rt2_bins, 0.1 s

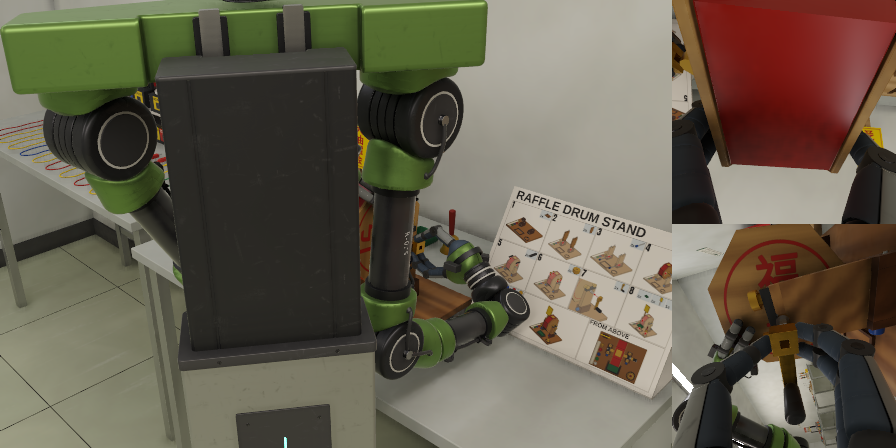R 426 -323 174, 80 59 -4, -13 10 -99, 18, tips 0 -18 144, 12 18 146, -12 18 147. L 540 -229 245, 40 -54 -74, 81 59 0, 100, tips 0 61 146, 12 -58 147, -12 -56 146. Base. Camera -967 10 905, 90 -10 -43, -13 -99 -3

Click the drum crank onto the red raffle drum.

0 128 127 128 128 128 128 247 128 128 128 128 128 128 128 128 128 128 128 128 128 128 128 66 128 128 128 128 129 128 128 129 128 128 128 128
